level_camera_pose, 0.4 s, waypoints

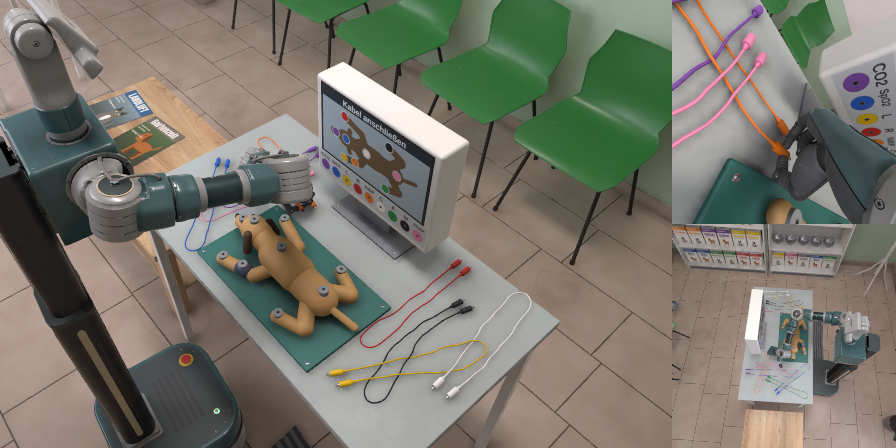R -91 1194 1144, 20 94 -29, 82 0 58, 3, tips 18 33 106, 18 58 108, 6 45 63, -10 43 56, -22 42 51. Base. Camera 1209, 0 74 67, 100 0 0
R477799536520594471582500558003t500500500i500500500m500500500r500500500l500500500 B500500500

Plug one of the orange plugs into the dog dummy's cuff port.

R480799534527594479560501580000t500505496i501493496
